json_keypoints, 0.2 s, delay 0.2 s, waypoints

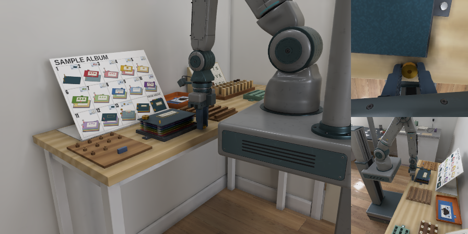R 355 2 19, 0 0 -100, 7 -100 0, 25. Base. Camera -169 797 338, 60 -74 -29, -78 -62 -4
{"arm": {"points": [354.4, 1.4, 138.7, 353.1, 24.3, 18.8, 356.2, -20.3, 18.6]}, "base": [0.0, 0.0, 0.000]}

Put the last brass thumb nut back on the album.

{"arm": {"points": [354.2, 1.6, 178.8, 342.3, 13.2, 58.7, 367.1, -11.4, 58.9]}}
